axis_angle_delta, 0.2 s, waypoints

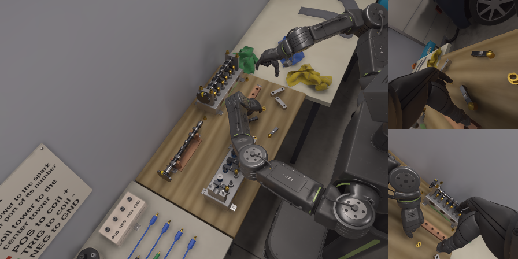R 464 -260 271, -1 0 -100, 100 -9 -1, 49, tips 13 -3 105, 12 81 105, 6 36 62, -8 34 55, -18 32 50. L 486 -192 47, 16 -14 -98, 65 76 0, 54, tips 12 6 105, 12 -84 105, 5 -37 62, -8 -34 55, -18 -33 50. Base. Camera 275 560 1108, 33 -45 -83, -88 -46 -10

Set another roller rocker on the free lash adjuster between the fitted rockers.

right position: 0.0 0.0 0.0; gripper: 5.0; thumb: 0.0 -0.1 0.0; index: 0.0 0.0 0.0; middle: 0.0 0.0 0.0; ring: 0.0 0.0 0.0; little: 0.0 0.0 0.0
left position: -0.3 0.3 -1.9; rotation: 0.43 0.83 -0.37 0.6; gripper: 5.3; index: 0.0 0.0 0.1; middle: 0.0 0.0 0.0; ring: 0.0 0.0 0.0; little: 0.0 0.0 0.0
